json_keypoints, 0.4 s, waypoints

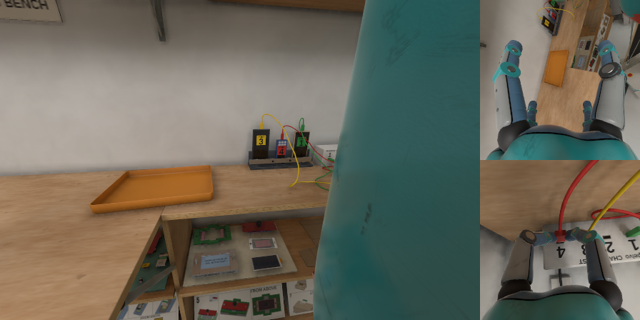R 45 -931 51, 42 -40 -81, 88 -3 47, 99, tips 0 -15 121, 18 0 122, 0 97 107, -98 0 106. L 343 41 443, 6 -83 -55, -100 -2 -9, 126, tips 0 73 123, 73 0 123, 0 -73 123, -73 0 123. Base. Head -57 20. Camera 126 -78 281, 51 -79 -34, -84 -54 0
{"right": {"points": [-5.6, -882.6, 148.9, -7.7, -928.6, 23.2, 97.0, -932.8, 79.1], "thumb": [0.0, -14.9, 120.5], "index": [17.6, 0.0, 121.9], "middle": [0.0, 97.3, 107.0], "ring": [-98.2, 0.0, 106.3]}, "left": {"points": [334.9, 140.6, 508.8, 269.9, 39.3, 436.1, 415.4, 41.9, 449.4], "thumb": [0.0, 72.7, 123.1], "index": [72.8, 0.0, 123.1], "middle": [0.0, -72.8, 123.1], "ring": [-72.8, 0.0, 123.1]}, "base": [0.0, 0.0, 0.000], "head": [-1.001, 0.350]}

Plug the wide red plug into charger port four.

{"right": {"points": [-1.3, -888.4, 148.8, 3.3, -934.9, 26.7, 94.4, -938.5, 75.2], "thumb": [0.0, -3.0, 113.6], "index": [-3.1, 0.0, 109.7], "middle": [0.0, 98.0, 106.2], "ring": [-98.4, 0.0, 106.0]}, "left": {"points": [335.0, 140.6, 508.7, 270.1, 39.4, 436.1, 415.5, 42.0, 449.4]}}
